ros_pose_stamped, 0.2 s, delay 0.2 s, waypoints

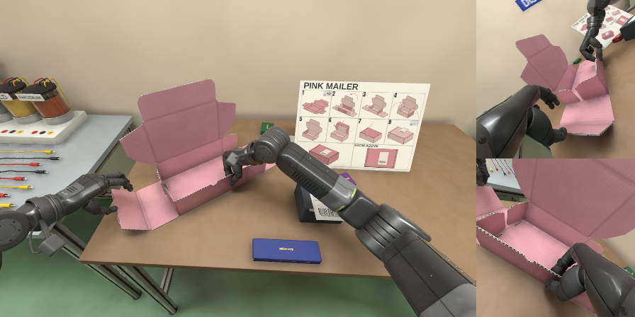R 515 29 46, -10 18 -98, 80 60 3, 0, tips 18 27 123, 21 39 121, 5 38 120, -10 43 56, -22 42 51. L 408 320 88, 41 -21 -89, -78 43 -46, 47, tips 15 -15 124, 24 -78 125, 6 -78 126, -10 -40 66, -21 -39 60. Base. Head 0 42. Camera 82 2 544, 73 0 -69, 0 -100 0
right_pose: {position: {x: 0.5146, y: 0.0295, z: 0.0456}, orientation: {x: -0.444, y: -0.890, z: -0.058, w: 0.086}}
right_gripper: {position: 0.0000}
right_thumb: {thumb_x: 0.0183, thumb_y: 0.0272, thumb_z: 0.1232}
right_index: {index_x: 0.0208, index_y: 0.0389, index_z: 0.1212}
right_middle: {middle_x: 0.0050, middle_y: 0.0383, middle_z: 0.1197}
right_ring: {ring_x: -0.0102, ring_y: 0.0428, ring_z: 0.0558}
right_little: {little_x: -0.0223, little_y: 0.0421, little_z: 0.0512}
left_pose: {position: {x: 0.4079, y: 0.3199, z: 0.0883}, orientation: {x: -0.495, y: 0.835, z: -0.203, w: 0.126}}
left_gripper: {position: 0.0474}
left_thumb: {thumb_x: 0.0146, thumb_y: -0.0155, thumb_z: 0.1240}
left_index: {index_x: 0.0236, index_y: -0.0777, index_z: 0.1254}
left_middle: {middle_x: 0.0062, middle_y: -0.0780, middle_z: 0.1257}
left_ring: {ring_x: -0.0098, ring_y: -0.0399, ring_z: 0.0656}
left_little: {little_x: -0.0210, little_y: -0.0387, little_z: 0.0597}
base: {forward: 0.0000, left: 0.0000, turn_left: 0.000}
head: {pan: -0.001, tilt: 0.734}

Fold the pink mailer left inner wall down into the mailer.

right_pose: {position: {x: 0.5129, y: 0.0297, z: 0.0296}, orientation: {x: -0.453, y: -0.886, z: -0.053, w: 0.083}}
right_thumb: {thumb_x: 0.0194, thumb_y: 0.0635, thumb_z: 0.1081}
right_index: {index_x: 0.0171, index_y: 0.0288, index_z: 0.1154}
right_middle: {middle_x: 0.0037, middle_y: 0.0293, middle_z: 0.1136}
right_ring: {ring_x: -0.0104, ring_y: 0.0430, ring_z: 0.0563}
right_little: {little_x: -0.0220, little_y: 0.0422, little_z: 0.0513}
left_pose: {position: {x: 0.4029, y: 0.3299, z: 0.0733}, orientation: {x: -0.496, y: 0.833, z: -0.210, w: 0.124}}
left_gripper: {position: 0.0334}
left_thumb: {thumb_x: 0.0217, thumb_y: -0.0285, thumb_z: 0.1225}
left_index: {index_x: 0.0237, index_y: -0.0779, index_z: 0.1261}
left_ring: {ring_x: -0.0098, ring_y: -0.0399, ring_z: 0.0654}
left_little: {little_x: -0.0216, little_y: -0.0386, little_z: 0.0598}
base: {forward: 0.0003, left: 0.0003, turn_left: 0.000}
